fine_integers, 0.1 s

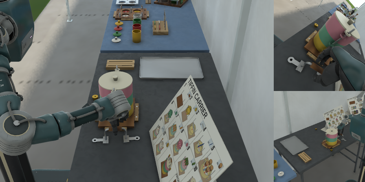R 439 -148 66, -1 0 -100, -9 100 0, 34, tips 15 23 124, 24 72 125, 6 72 125, -10 40 66, -21 39 60. Base. Camera 558 -1037 867, -3 82 -58, 100 3 -1
43949,-14811,6565,1420,-31292,8,3396,1460,2260,12432,2392,7159,12488,584,7152,12512,-1013,3981,6599,-2105,3888,5964,0,0,0

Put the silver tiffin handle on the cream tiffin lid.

43947,-14807,6562,1420,-31293,6,2694,1460,2760,12432,2392,6759,12488,584,6652,12512,-1020,3978,6581,-2072,3881,5973,13,14,-1
